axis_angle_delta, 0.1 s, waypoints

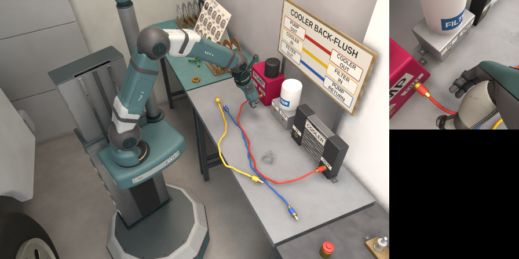R 113 560 854, -54 39 -74, 79 -6 -61, 46, tips 15 17 124, 21 77 125, 4 77 125. Base. Camera 832 -183 1696, -60 37 -71, 60 79 -10

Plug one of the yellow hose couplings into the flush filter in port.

position: -1.2 -1.5 0.6; rotation: 0.24 -0.33 0.91 17.5; gripper: 4.6; thumb: 0.0 0.0 0.0; index: 0.0 0.0 0.0; middle: 0.0 0.0 0.0
base: 0.0 0.0 0.0
